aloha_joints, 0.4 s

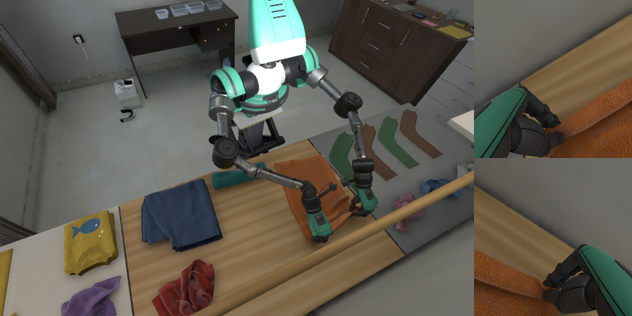R joints 87 33 -94 76 41 -53 74, 690 -140 846, 15 6 -99, 98 -17 14, 0, tips 15 39 125, 22 51 126, 6 50 127, -13 47 122, -28 49 109. L joints 82 17 -78 60 52 -59 48, 688 47 854, -4 -9 -99, -100 3 4, 2, tips 17 -36 126, 21 -53 126, 6 -54 128, -13 -47 121, -28 -49 110. Torso joints 229. Base. Camera 767 -583 1738, -52 31 -80, 51 86 1
[1.430, 0.300, -1.364, 1.048, 0.914, -1.031, 0.832, 0.02, 0.017, -0.036, 0.126, 0.021, -0.053, 0.126, 0.006, -0.054, 0.128, -0.013, -0.047, 0.121, -0.028, -0.049, 0.110, 1.517, 0.571, -1.635, 1.331, 0.719, -0.923, 1.291, 0.00, 0.015, 0.039, 0.125, 0.022, 0.051, 0.126, 0.006, 0.050, 0.127, -0.013, 0.047, 0.122, -0.028, 0.049, 0.109, 0.229, 0.000, 0.000, 0.000]

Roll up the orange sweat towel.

[1.390, 0.305, -1.375, 1.029, 0.746, -0.776, 0.847, 0.00, 0.019, -0.076, 0.106, 0.019, -0.031, 0.116, 0.005, -0.038, 0.119, -0.013, -0.047, 0.121, -0.028, -0.049, 0.110, 1.498, 0.572, -1.643, 1.316, 0.559, -0.862, 1.387, 0.00, 0.020, 0.076, 0.105, 0.018, 0.030, 0.116, 0.005, 0.038, 0.119, -0.013, 0.047, 0.122, -0.027, 0.049, 0.109, 0.228, 0.000, 0.000, 0.000]
